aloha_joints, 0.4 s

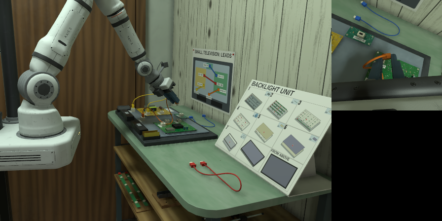R joints -29 25 123 28 -14 137, 583 263 138, 66 24 -71, 57 -78 27, 17. Torso joints 524. Base. Camera 330 -1092 426, 15 96 -24, 99 -15 2
[-0.511, 0.434, 2.151, 0.495, -0.244, 2.386, 0.15, 0.524, 0.000, 0.000, 0.000]

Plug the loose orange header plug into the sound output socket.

[-0.547, 0.357, 2.329, 0.655, -0.344, 2.733, 0.00, 0.524, 0.000, 0.000, 0.000]
